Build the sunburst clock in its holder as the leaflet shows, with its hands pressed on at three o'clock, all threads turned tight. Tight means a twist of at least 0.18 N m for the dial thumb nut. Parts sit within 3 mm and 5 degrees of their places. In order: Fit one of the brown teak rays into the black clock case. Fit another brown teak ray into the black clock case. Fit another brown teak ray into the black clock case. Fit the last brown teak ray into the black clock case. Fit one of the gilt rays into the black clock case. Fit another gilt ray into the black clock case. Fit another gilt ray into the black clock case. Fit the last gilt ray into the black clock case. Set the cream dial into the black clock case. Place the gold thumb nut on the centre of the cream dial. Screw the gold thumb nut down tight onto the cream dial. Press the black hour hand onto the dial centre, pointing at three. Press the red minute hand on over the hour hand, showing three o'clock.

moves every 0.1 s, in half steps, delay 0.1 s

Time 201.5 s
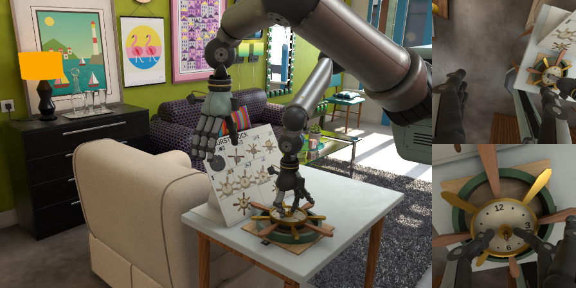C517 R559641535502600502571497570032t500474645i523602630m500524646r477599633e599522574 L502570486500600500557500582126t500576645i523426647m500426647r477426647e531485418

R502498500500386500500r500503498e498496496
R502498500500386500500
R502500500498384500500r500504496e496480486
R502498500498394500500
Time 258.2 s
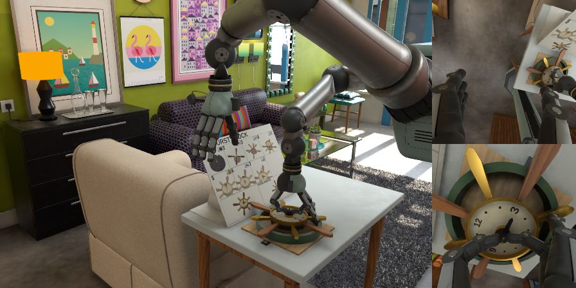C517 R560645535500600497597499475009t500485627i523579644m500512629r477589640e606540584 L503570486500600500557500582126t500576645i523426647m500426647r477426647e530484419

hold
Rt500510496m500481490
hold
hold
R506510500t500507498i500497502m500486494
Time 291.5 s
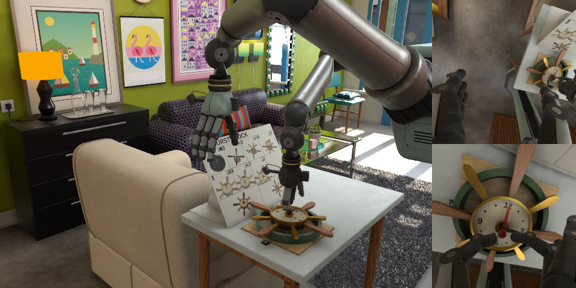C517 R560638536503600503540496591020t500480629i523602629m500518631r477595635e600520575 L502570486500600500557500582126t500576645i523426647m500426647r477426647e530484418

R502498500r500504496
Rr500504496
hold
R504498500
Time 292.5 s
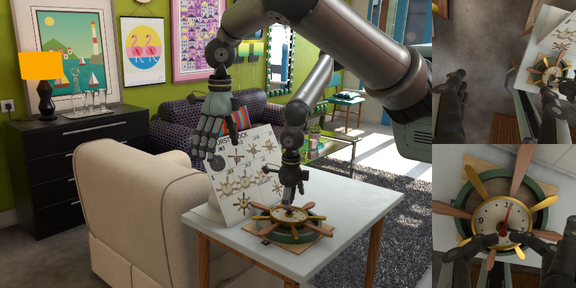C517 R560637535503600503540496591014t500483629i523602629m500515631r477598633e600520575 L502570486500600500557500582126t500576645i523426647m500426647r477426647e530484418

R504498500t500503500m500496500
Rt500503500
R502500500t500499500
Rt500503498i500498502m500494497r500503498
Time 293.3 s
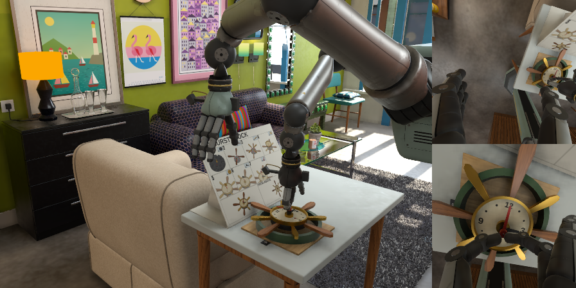C517 R560638535503600503540496591003t500487628i523600632m500508630r477601630e599520575 L502570486500600500557500582126t500576645i523426647m500426647r477426647e530484418

Rt500501501i500502498
hold
Ri500502498
hold
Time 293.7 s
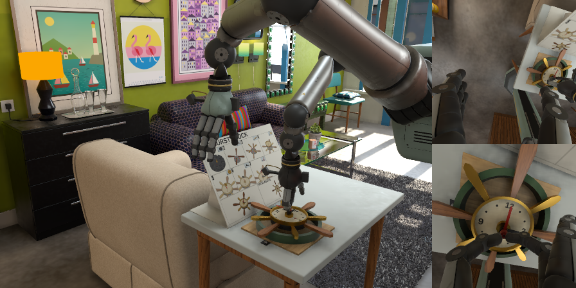C517 R560639535503600503540496592004t500488629i523598633m500510631r477602629e599521574 L502570486500600500557500582126t500576645i523426647m500426647r477426647e530484418

Ri500502498
hold
hold
hold
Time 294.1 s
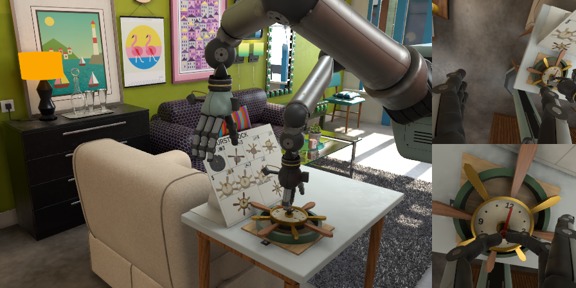C517 R560639535503600503540496591004t500488629i523596635m500510631r477602629e599521574 L502570486500600500557500582126t500576645i523426647m500426647r477426647e530484418

R502500502
R502502502
R502504500
R502508500
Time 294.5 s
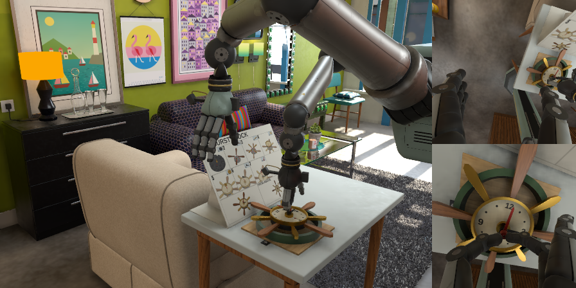C517 R560639535503600503540496592004t500488629i523596635m500510631r477602629e599521574 L502570486500600500557500582126t500576645i523426647m500426647r477426647e530484418

R504510502t500500501
R504514502
R504516502t500499501i500507494
R504518502t500501500i500506495m500497499r500498502
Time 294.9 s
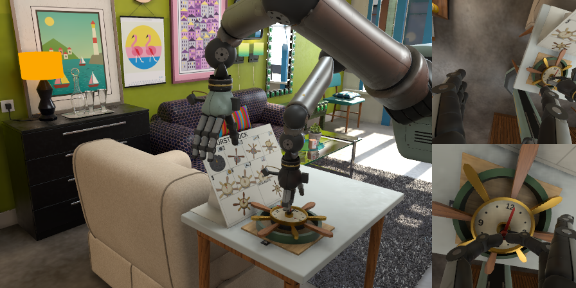C517 R559640535503600503540496591003t500489627i523595635m500509629r477602629e599521574 L503570486500600500557500582126t500576645i523426647m500426647r477426647e530484419

R504518502t500503500i500503498m500493498r500496503
R504518502t500505499i500498502m500489496r500494505
R504518502t500508497i500494505m500485493r500494505
Ri500493506r500494505
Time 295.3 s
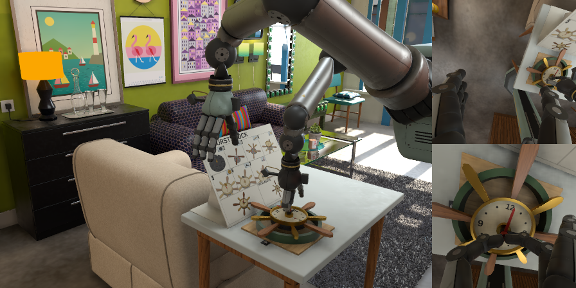C517 R559640535502600503540496591000t500491625i523598633m500506626r477598632e599522574 L503570486500600500557500582126t500576645i523426647m500426647r477426647e530484419

R506516504t500505500i500494505m500492497r500494505
Rt500504501i500495503m500494499r500493504
Rt500496505i500510491m500505506r500508493
Rt500497504i500511491m500503504r500510492
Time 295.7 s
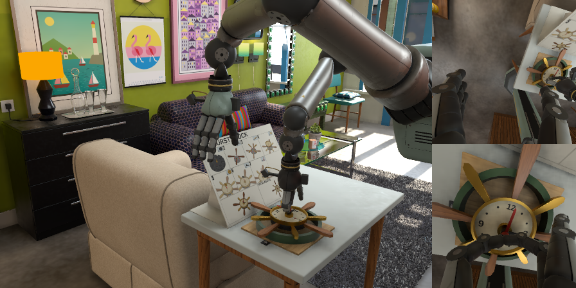C517 R559641535502600503540496591000t500492624i523589640m500505625r477591638e599522574 L503570486500600500557500582126t500576645i523426647m500426647r477426647e530484419

Rt500499503i500510492m500499502r500506496
R506514504t500500502i500504497m500498501r500497503
R506506504t500497503i500504497m500501503r500496503
R506498504t500492505m500509505r500501499
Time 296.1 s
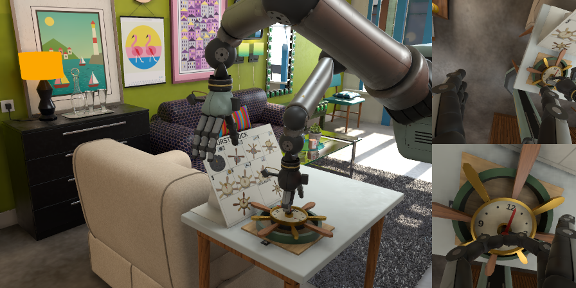C517 R559641535502600503540496592000t500491624i523596635m500504625r477598633e599522574 L503570486500600500557500582126t500576645i523426647m500426647r477426647e530484419

R504492502t500489505m500514505r500506495
R504488500t500489504i500504496m500515504
R504486498t500490504
R504488498t500495501i500504496m500504501
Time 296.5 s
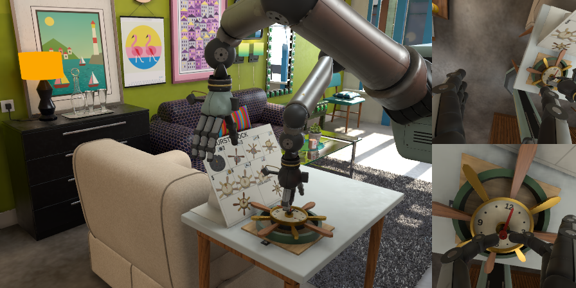C517 R560639536503600503540496591018t500482628i523599632m500517630r477602630e599521574 L502570486500600500557500582126t500576645i523426647m500426647r477426647e530484419

R502492500t500498500
Rt500500499i500504496
Rt500501500
hold
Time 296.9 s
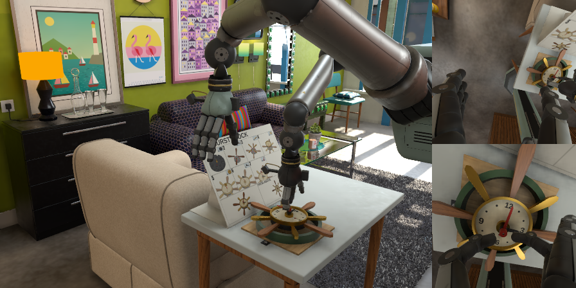C517 R559638535503600503540496591023t500479628i523599632m500519631r477602629e599520575 L502570486500600500557500582126t500576645i523426647m500426647r477426647e530484418

hold
R504506500
R504514500i500504496
R502514500
R502510500
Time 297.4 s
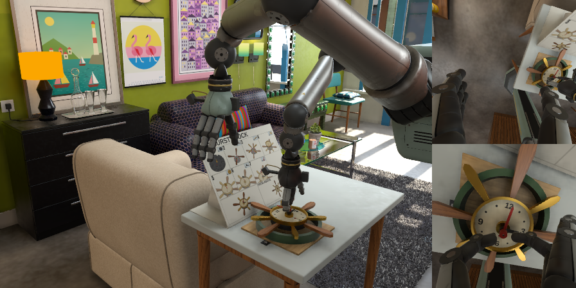C517 R560639535503600503540496591022t500480629i523598633m500519631r477602629e599521574 L503570486500600500557500582126t500576645i523426647m500426647r477426647e530484418

R504506500
Ri500504496
hold
hold
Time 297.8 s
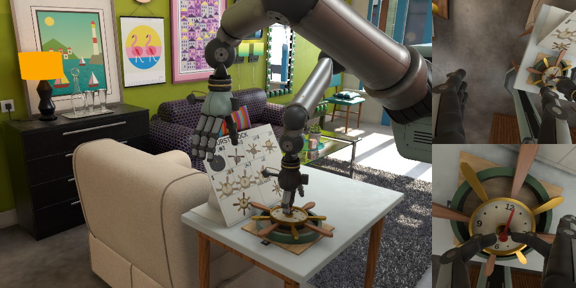C517 R560641535503600503540496591022t500480629i523598633m500519631r477602629e599522574 L502570486500600500557500582126t500576645i523426647m500426647r477426647e530484418

Rt500503500i500505496m500496500
Rt500505500m500495500
Rm500495500
Rt500504500m500495500
Rt500503500m500495500
